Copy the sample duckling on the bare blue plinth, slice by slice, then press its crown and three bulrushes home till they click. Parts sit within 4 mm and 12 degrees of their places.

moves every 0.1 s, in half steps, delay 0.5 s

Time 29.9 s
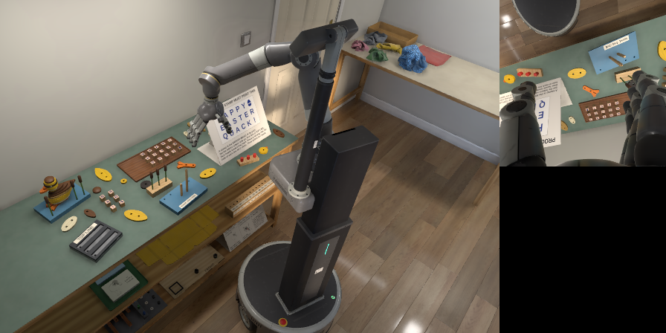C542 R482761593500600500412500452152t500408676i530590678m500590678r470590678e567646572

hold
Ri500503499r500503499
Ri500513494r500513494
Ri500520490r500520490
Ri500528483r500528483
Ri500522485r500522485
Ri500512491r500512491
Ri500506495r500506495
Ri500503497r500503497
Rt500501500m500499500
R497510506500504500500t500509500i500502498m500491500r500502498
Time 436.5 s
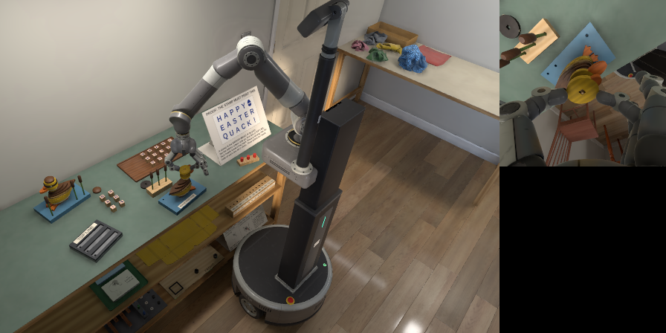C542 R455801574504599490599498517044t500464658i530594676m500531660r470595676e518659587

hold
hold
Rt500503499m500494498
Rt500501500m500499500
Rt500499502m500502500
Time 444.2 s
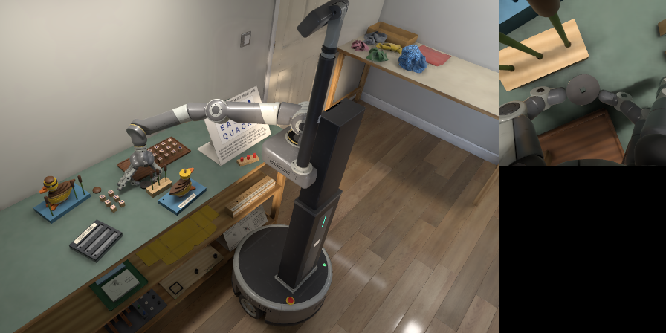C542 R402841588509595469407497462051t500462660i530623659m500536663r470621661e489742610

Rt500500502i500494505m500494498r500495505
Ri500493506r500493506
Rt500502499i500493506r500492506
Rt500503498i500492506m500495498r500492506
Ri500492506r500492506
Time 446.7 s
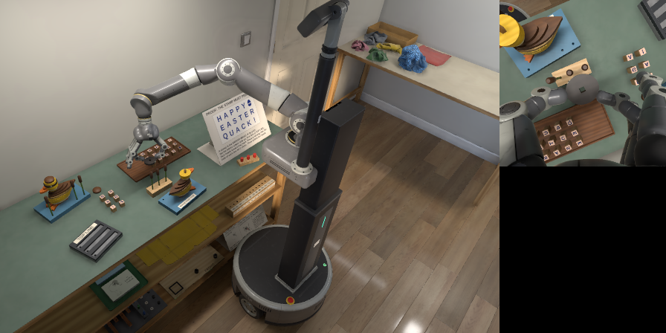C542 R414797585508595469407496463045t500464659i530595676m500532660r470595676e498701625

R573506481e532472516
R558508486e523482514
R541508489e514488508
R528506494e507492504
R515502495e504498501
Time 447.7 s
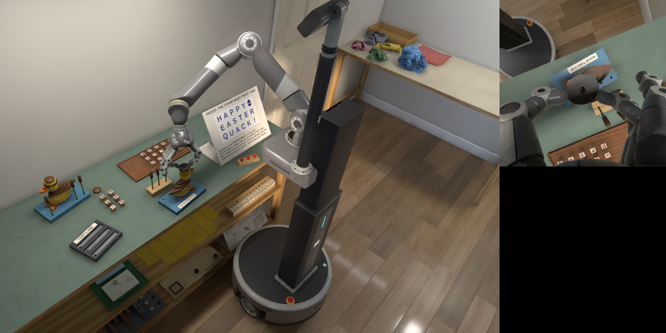C542 R454795575509595469408496461045t500464659i530595676m500532660r470595676e518675637

R499508510501486501500
R499508510501488501500
R499508504
R500508500
R500510500
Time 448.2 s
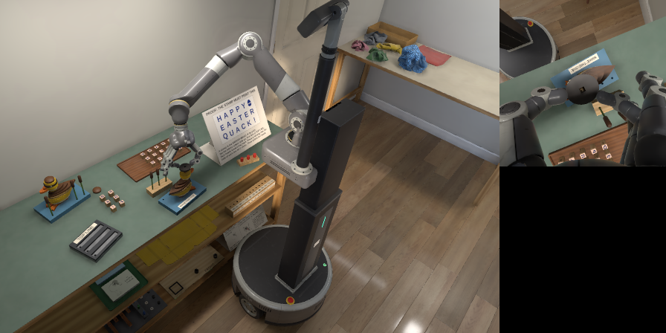C542 R454795575509595469408496460045t500464659i530595676m500532660r470595676e519675637

R499510501
R500508503
R501508501
R500508500
R500506500
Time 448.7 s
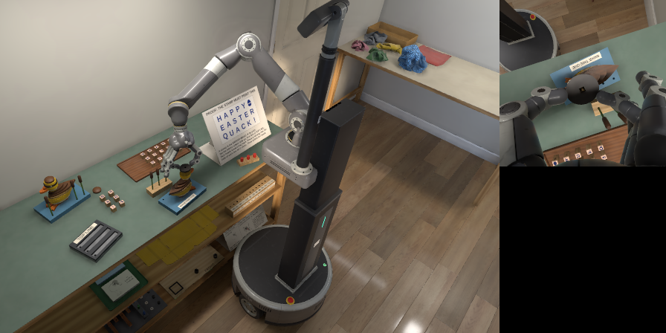C542 R454798576511595471411496454045t500464659i530595676m500532660r470595676e517677637

hold
hold
R501508499
R501516499
R500516500
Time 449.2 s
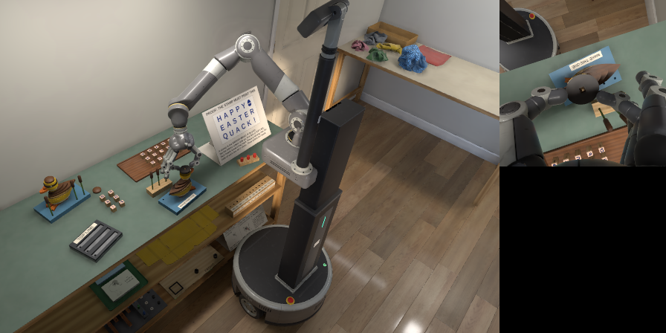C542 R453800577511595471411496455045t500464658i530595676m500532660r470595676e516678637

R500510500
R500506500
hold
hold
hold
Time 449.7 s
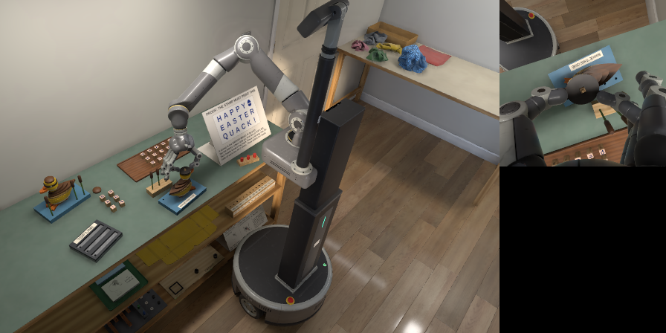C542 R453803576511595471411496455045t500464658i530595676m500532660r470595676e516679637

Rt500503499m500494499
Rt500500501m500499500
Rt500499502m500502500
Rt500497505m500503500
Rt500496507m500505503
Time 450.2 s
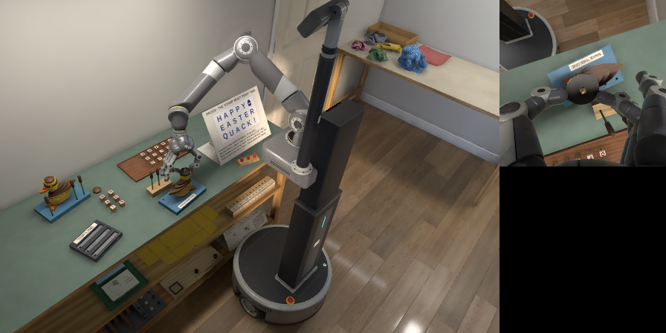C542 R453804576511595471411496455045t500464658i530595676m500532660r470595676e515680637

Rt500496506
Rt500497503
Rt500495503
R503504500t500496501
Rt500496500
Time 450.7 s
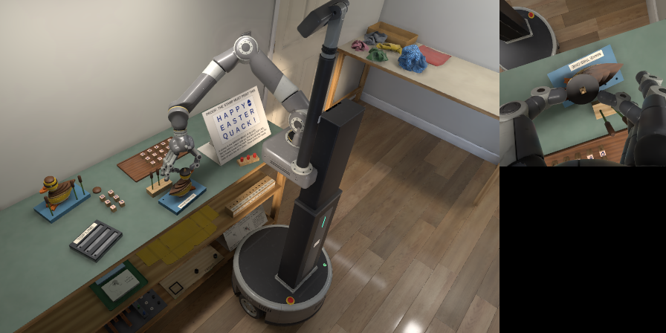C542 R453804577511595471411496455048t500462661i530595676m500534661r470595676e515680637

Rt500498498
Rt500500497
Rt500501498i500508496m500502503r500508496
Rt500499500i500517491m500501502r500517491
Rt500499502i500522486r500519489
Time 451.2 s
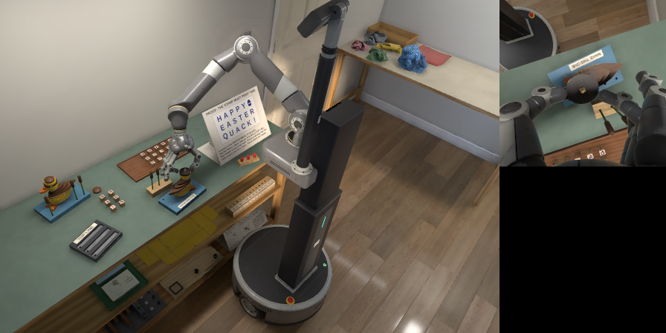C542 R453803577511595471411496454052t500462664i530595676m500537664r470595676e515679637

Rt500498502r500516489
Ri500513490r500511491
R495492509503504500500i500509493r500510492
R486478523503510500500r500508494
R477472544504520501500
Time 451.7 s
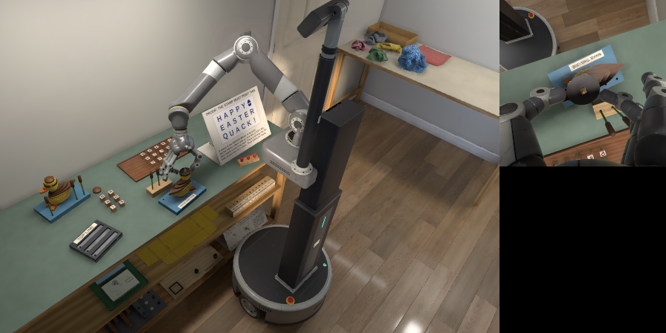C542 R454804577511595471411496455055t500461662i530606671m500539666r470606671e515680637

R466478565507528504500
R458490582509534503500i500501499r500501499
R453502590510538501500
R451510595511542503500e502504507
R456514596513544501500e497506506
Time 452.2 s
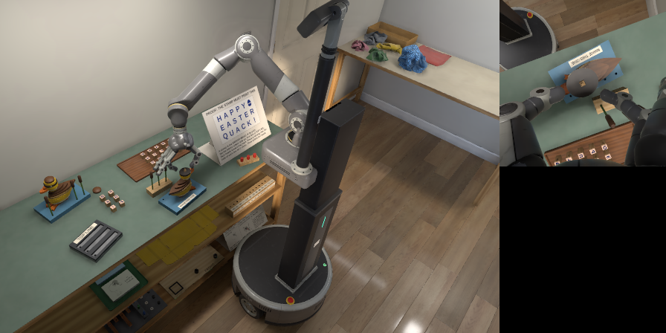C542 R452801580509596472409497460056t500459664i530624658m500538666r470624658e516678637

R459518599513544501500
R459520599513544501500
R464520599514544500500
R470520601514546497500
R477520602514550497500
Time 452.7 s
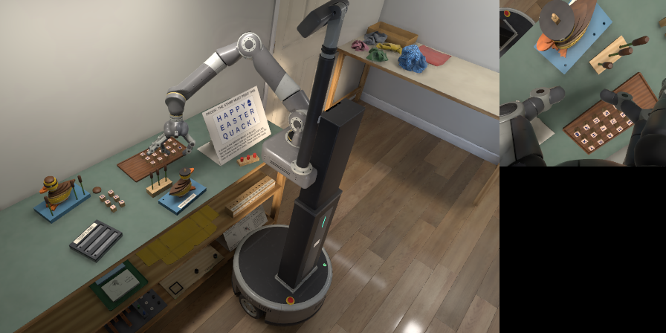C542 R439800604498598480400497494056t500459664i530625657m500538666r470623658e519676639

R483522605515552495500
R493522603515552493500
R503522605514552491500e483532503
R515522603511554491500
R527522603510554490500
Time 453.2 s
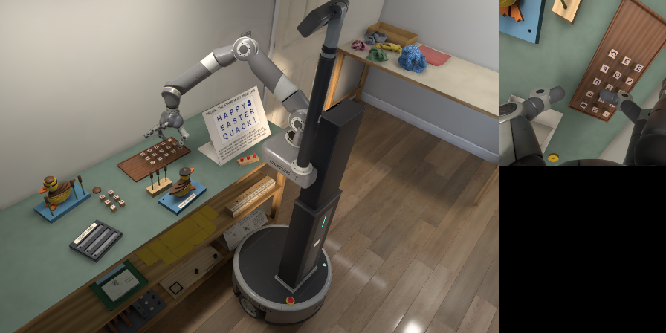C542 R430806632495600493407498537056t500459664i530625657m500538666r470623658e515680639

R538520597510554490500
R549520594507552493500
R559520589504550496500
R569522585501550499500
R574522579501548499500
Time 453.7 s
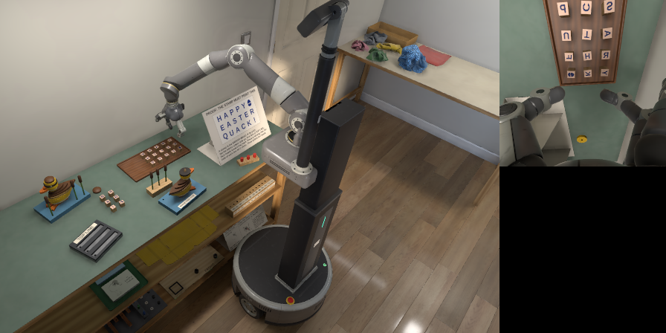C542 R431812661503600505437498578056t500459664i530625657m500538666r470623658e510688639

R578520574500546500500e535502544
R581520572500544500500e539500546
R587520569500544500500
R586520563500542500500
R589520560500540500500
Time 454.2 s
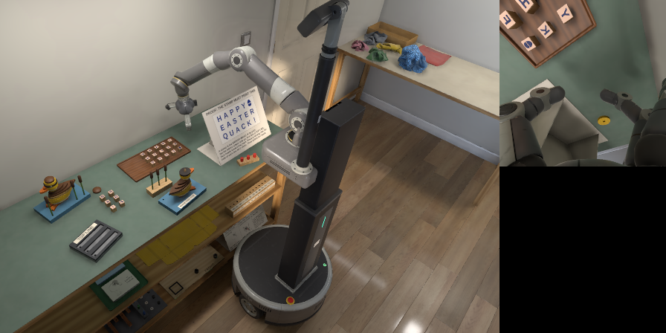C542 R446817686511599505482497598056t500459664i530625657m500538666r470623658e512694646

R585520559500538500500
R581518552500536500500
R568516542500530500500
R556512534500524500500
R540510524501518499500
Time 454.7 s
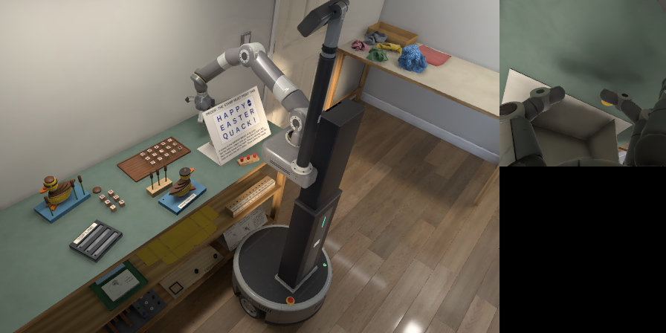C542 R469823704512599500524497597056t500459664i530625657m500538666r470623658e522694657

R527506518501512499500
R516502510500506500500
hold
hold
hold
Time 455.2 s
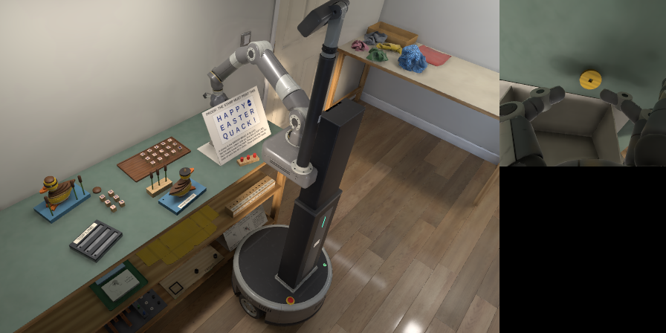C542 R488828716511599496552497586056t500459664i530625657m500538666r470623658e531694664

R500526503t500504494m500496494e500520508
R502550504501502499500t500504498i500499501m500494498r500501499e496538513
R503554503t500501499i500501500m500497496
R499542501t500502499i500500501m500498500
R501528499t500504500i500496503m500492497r500499501
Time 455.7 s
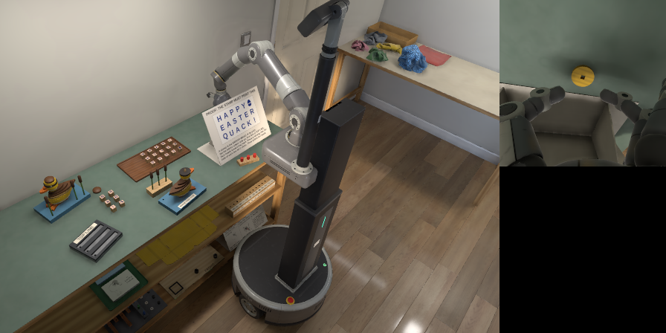C542 R491828718511599496555497583056t500459664i530625657m500538666r470623658e533694666

R500516500t500499500i500499500m500501499r500502498
R499506501t500501498i500501499m500499498
Rt500499499i500503498m500505500r500503497
R501500499t500500498r500504497
Rt500499499
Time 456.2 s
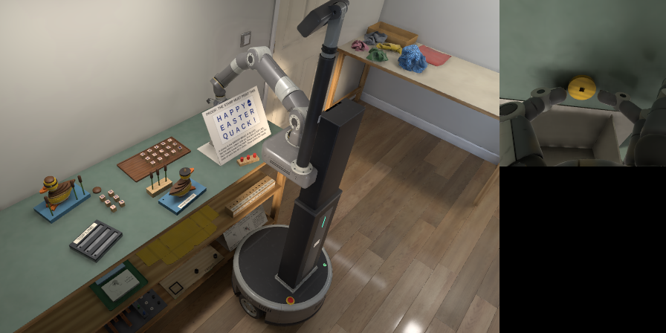C542 R491839719512599496556497583047t500463660i530624658m500533661r470622659e531702668

Rt500503499m500495500r500502498
Rt500504500m500495500
Rm500495500
Rt500506500m500495500
Rt500501500m500499500
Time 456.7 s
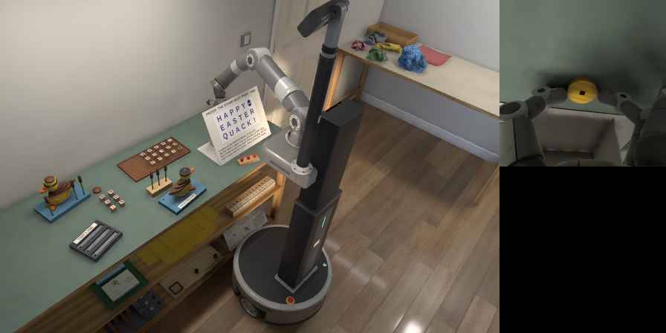C542 R491841719512599496556496583047t500464658i530625657m500534660r470623658e531704668

Rt500503499i500498502m500496498r500496503
Rt500503498i500493506m500494497r500493506
Rt500504498i500491508r500493506
Ri500491507r500492506
Ri500493505m500494498r500492506
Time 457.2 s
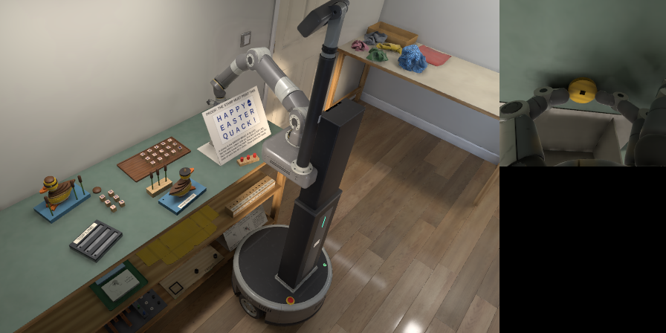C542 R491841719512599496556496583039t500467658i530625657m500530661r470625657e531704668

Ri500495503r500492506
R500500500m500493497r500492505
R496496496t500506498m500490496r500492505
R490488493t500507498i500501499m500489496
R484480490t500507497i500501499r500493504
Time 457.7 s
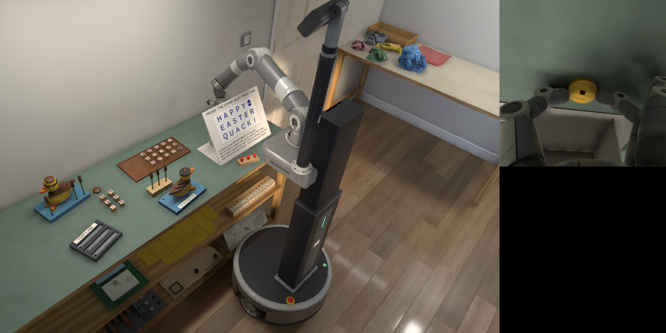C542 R491841719512599496556496583039t500467658i530614666m500530660r470615664e531704668

R476472485499498501500t500508497m500488495r500494503
R461466474i500503498r500494503
R445464465r500495502
R430464455499498499500r500495502
R419468448499496499500
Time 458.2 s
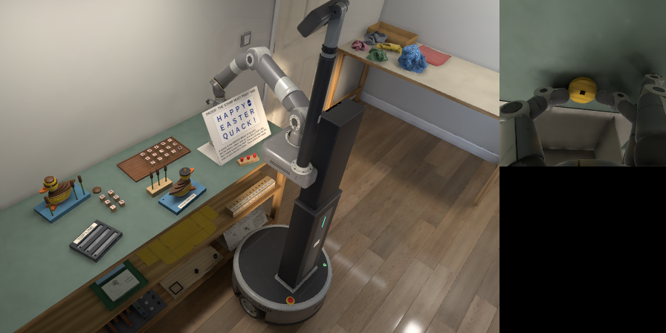C542 R490839718512599497556496583039t500467658i530606671m500530660r470605672e531703668

R415470444
R418470441500498500500
R419470440500498500500e465500464
R421470438500496500500e467502465
R422470434e467502463
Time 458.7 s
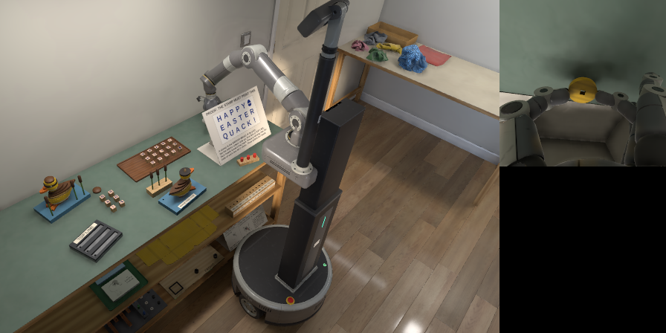C542 R476830709512599496554497584039t500468658i530605672m500530660r470596675e525698662

R425470431500496500500
R429472427
R434470424500496500500
R441470417
R448470412500498500500
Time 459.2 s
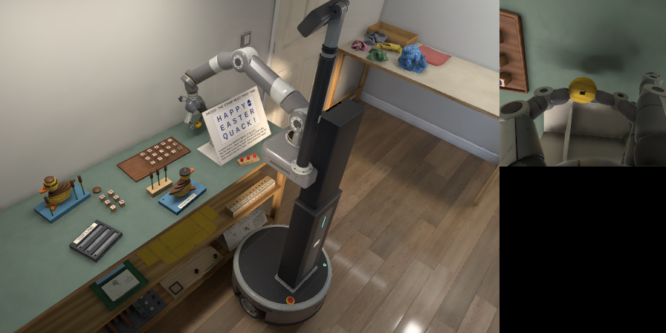C542 R453821692512599497552497585039t500468658i530605672m500530660r470595676e515698651

R457470409500496500500
R468470406
R479472403499496501500e495466459
R488470400499496501500e500462462
R499472400499496499500e503460459
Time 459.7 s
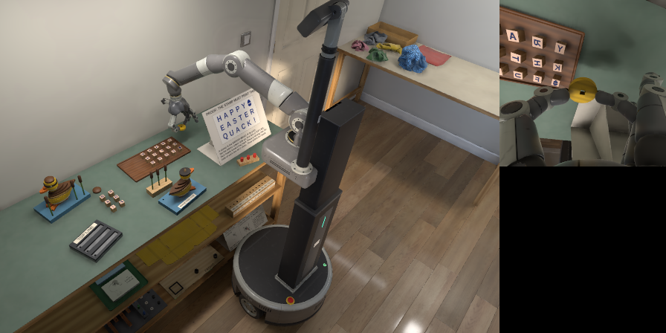C542 R435813671512599497550496587039t500468658i530605672m500530660r470595676e506697639

R507474397e506456456
R516476399500498500500e512452456
R524476402500496500500e516452457
R530476402e517452459
R534476403499496499500e520454458
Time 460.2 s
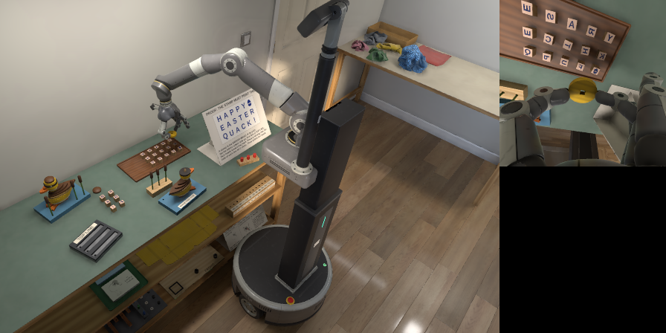C542 R428805644512599498547496588039t500468658i530605672m500530660r470595676e503689626

R539478404e522456460
R543478406499498499500e524458460
R546480405500496500500e526460461
R549486408
R545492415499498499500
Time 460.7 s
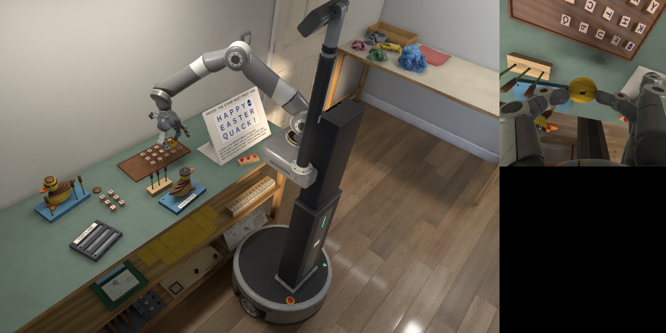C542 R434799616512599498544496590039t500468658i530605672m500530660r470595676e507676614

R541500425499498499500
R534506438
R527508451
R519508466499498499500
R511506480
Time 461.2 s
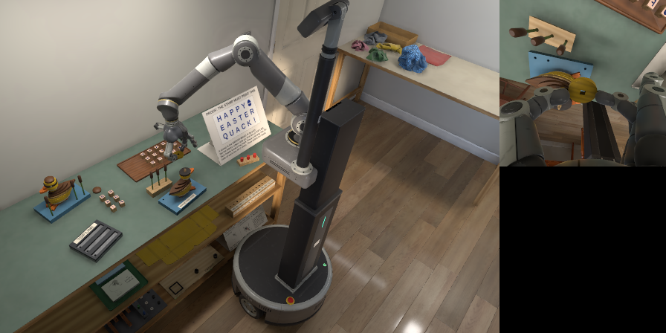C542 R446794590512599499541496591039t500468658i530605672m500530660r470595676e514664603

R505502491
R503500497
hold
hold
R501504499500498500500
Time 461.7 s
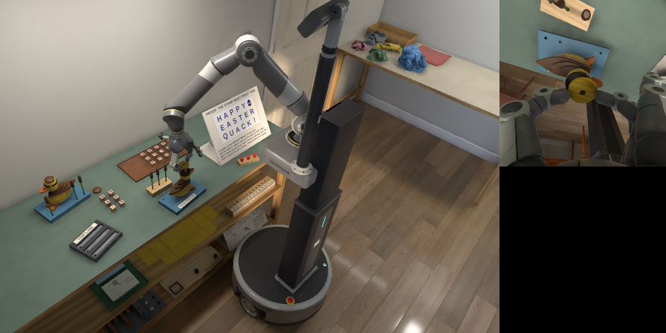C542 R454795577512599498540497591039t500468658i530605672m500530660r470595676e516660596

R503506497497498500500
R503508497497498500500
R500508500
R500508500
R500508500
R501510501
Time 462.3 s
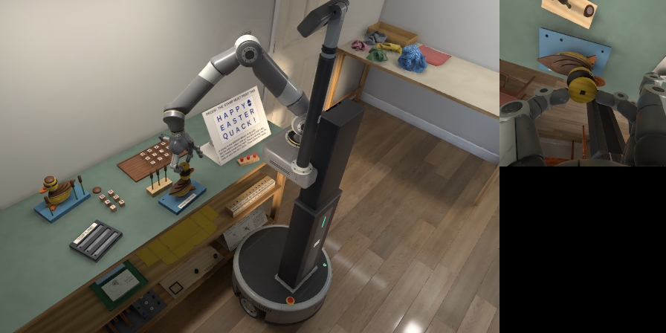C542 R454796576513599498540497592039t500468658i530605672m500530660r470595676e516661596

R503508500
R503508500
R501510499
hold
hold
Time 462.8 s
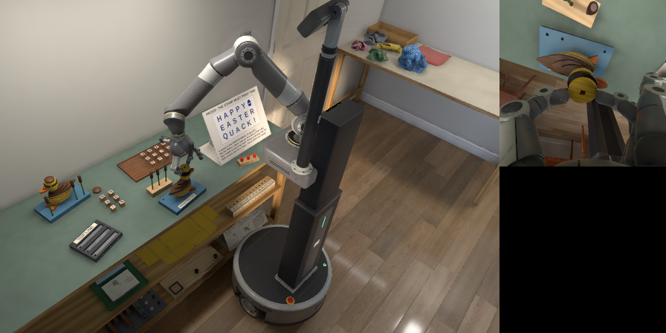C542 R454798575513599497539498592039t500468658i530605672m500530660r470595676e515662596

hold
hold
R499504501
R499508501499500501500
hold
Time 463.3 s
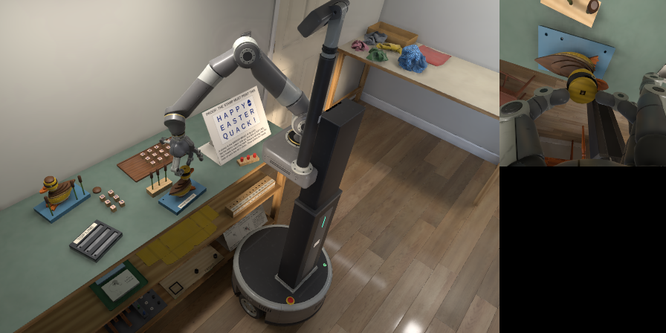C542 R455800575513599497539498592039t500468658i530605672m500530660r470595676e514663596

R500500503499500501500
hold
hold
Rt500506497i500502499m500491497
Rt500502499i500501500m500497499
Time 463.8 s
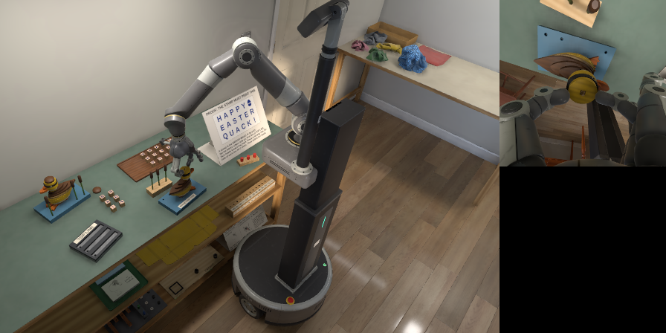C542 R455801575512599497539498592039t500468658i530605672m500530660r470595676e514663596

Rt500499500m500501500
Rt500498500m500502500
R500500500t500496500m500504500
Rt500495501i500502499m500505501r500502499
Rt500495502i500509494m500504502r500515492
Rt500497502i500510493m500503502r500517491
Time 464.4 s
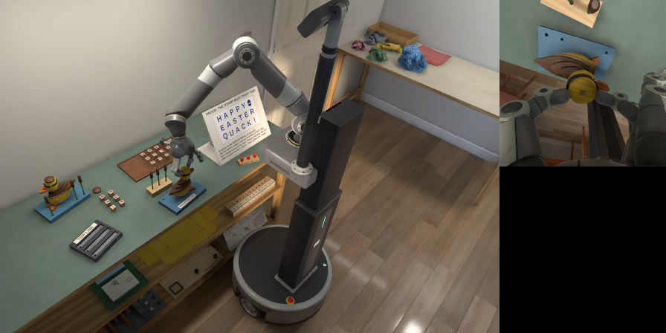C542 R455801575512599496539499592039t500468658i530606672m500530660r470595676e514663597

Rt500499501i500514489r500516490
Rr500515489
Ri500509493r500513490
Ri500509492r500509493
Ri500509492r500505496
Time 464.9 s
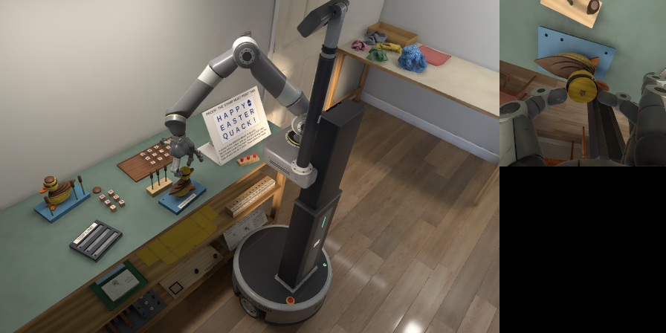C542 R454801575512599496539499592048t500463659i530607671m500534661r470599674e514663597

R503498500i500505496
R513488501502500504500i500505496
R527478501503500508500
R548480502505500513500
R558490503506500514500
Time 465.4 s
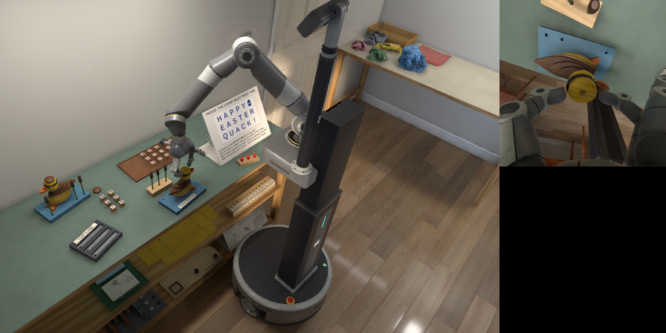C542 R455801575512599496539499592050t500462660i530619662m500536662r470622659e514663597

R551506502504500510500
R538516500503500506500
R523518502
R514512502
R508506500500500500500
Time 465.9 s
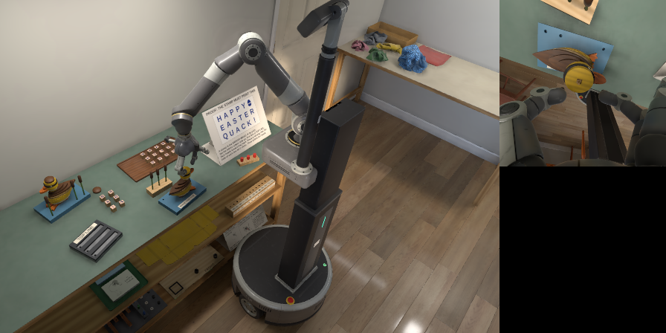C542 R460798575506600498539500592050t500462660i530623658m500536662r470625657e521656595

hold
hold
hold
B497500500
R500500500 B487500500
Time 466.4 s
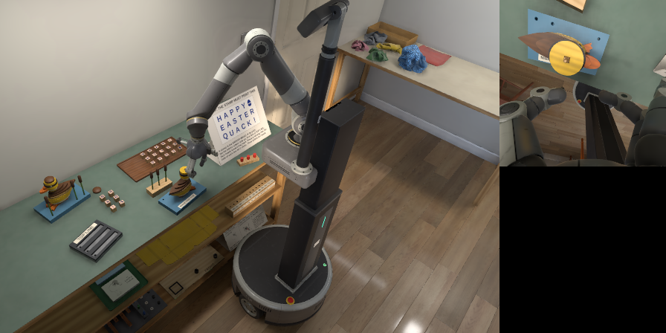C542 R469801576500600500539500592050t500462660i530623658m500536662r470625657e525652593

B473500499
B460500499
B450500499
B443500499
B441500499
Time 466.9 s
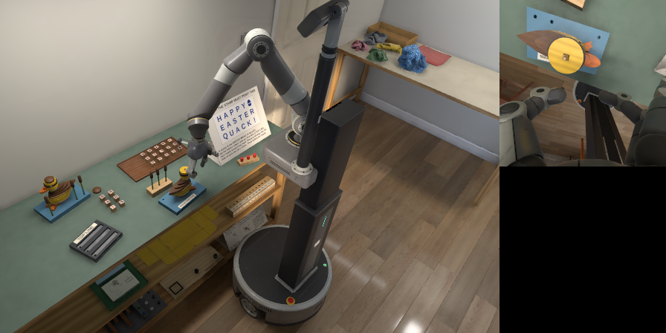C542 R470801575500600500539500592050t500462660i530623658m500536662r470625657e526652592

B443500499
B448500498
B456500498
B467500499
B482500500
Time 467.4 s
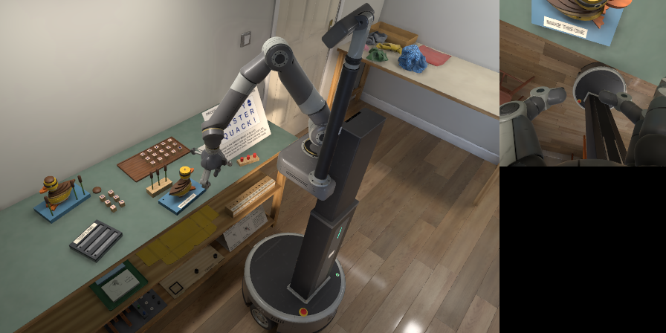C542 R489801558500600500539500592050t500462660i530623658m500536662r470625657e542652577

B494500502
B500500509
B501500520
B501500531
R501500496 B500500540
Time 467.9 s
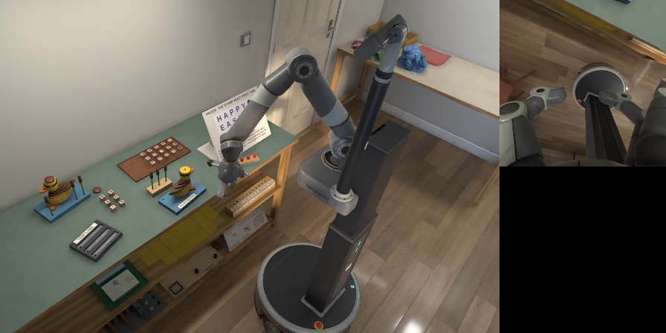C542 R507801542500600501540499592050t500462660i530623658m500536662r470625657e561652559

B500500549
B500500557
B500500564
B500500569
R501500499 B500500574
